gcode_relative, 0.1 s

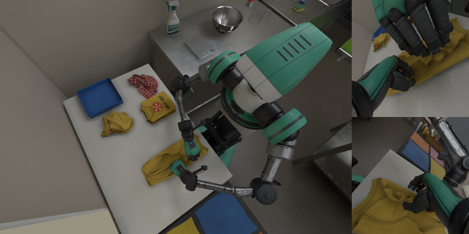R 362 31 912, -1 0 -100, 12 99 0, 44, tips 15 17 124, 21 76 125, 4 76 126, -12 77 121, -28 79 109. L 474 60 850, -1 0 -100, -1 100 0, 8, tips 15 -35 124, 21 -59 125, 4 -58 126, -12 -59 122, -28 -61 109. Base. Camera 629 162 1916, -28 -34 -90, -83 55 5

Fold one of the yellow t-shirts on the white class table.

T1 G91 G1 X-1.5 Y1.0 Z-3.2 A-0.7 B-0.1 C0.5 S33.5
T1 M100 (thumb) 0.0 1.0 0.0
T1 M100 (index) 0.0 -1.4 0.0
T1 M100 (middle) 0.0 -1.5 0.0
T1 M100 (ring) 0.0 -1.5 0.0
T1 M100 (little) 0.0 -1.4 0.0
